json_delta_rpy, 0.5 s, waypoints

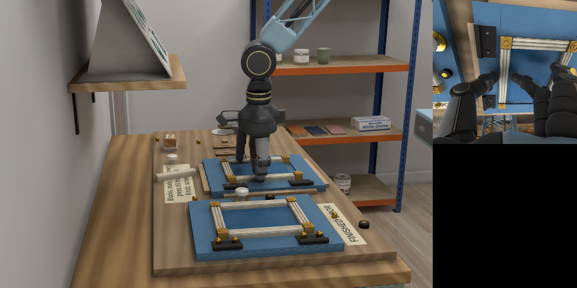R 635 89 65, -1 -6 -100, 12 -99 6, 24, tips 0 -24 176, 30 100 175, 0 22 178, -30 96 176. Base. Camera 742 1293 507, 0 -95 -30, -100 1 -1

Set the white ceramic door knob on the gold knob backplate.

{"arm": {"position": {"x": 39.0, "y": -32.0, "z": 25.9}, "rotation": {"roll": 2.7, "pitch": -3.2, "yaw": 7.5}, "grip": 0.28, "thumb": {"thumb_x": 0.0, "thumb_y": -9.9, "thumb_z": -0.3}, "index": {"index_x": 0.0, "index_y": 21.6, "index_z": -14.6}, "middle": {"middle_x": 0.0, "middle_y": 8.8, "middle_z": -0.3}, "ring": {"ring_x": 0.0, "ring_y": 27.1, "ring_z": -17.9}}, "base": {"forward": 0.6, "left": 0.0, "turn_left": 0.0}}
